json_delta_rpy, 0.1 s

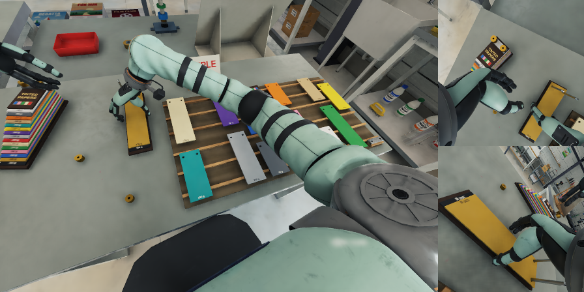R 570 34 22, 3 -2 -100, 10 100 -2, 65, tips 13 0 105, 17 78 105, 3 79 105. L 621 161 148, -18 -70 -69, -33 -62 72, 30, tips 13 -18 104, 20 -60 106, 5 -61 105. Base. Head -26 49. Camera 172 -33 426, 42 -29 -86, -42 -90 9

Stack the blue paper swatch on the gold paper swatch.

{"right": {"position": {"x": 0.5, "y": -1.3, "z": 4.3}, "grip": 0.82}}
